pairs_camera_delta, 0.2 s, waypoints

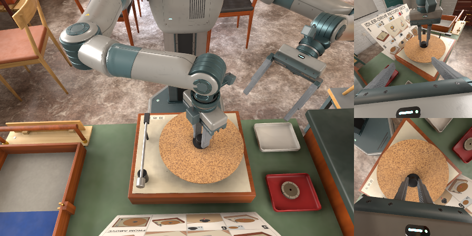R 74 63 691, 4 60 80, 52 67 -53, 30. L 263 -44 668, -59 80 15, -67 -58 46, 128. Base. Camera 1514, -4 -60 -80

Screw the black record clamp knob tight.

R: position x=+0 y=-1 z=+0 rotation rx=+2.7 ry=+37.1 rz=+49.6 grip=-30 | L: position x=+0 y=+0 z=+0 rotation rx=+0.0 ry=+0.4 rz=+0.3 | base forward=+0 left=+0 turn_left=+0.0
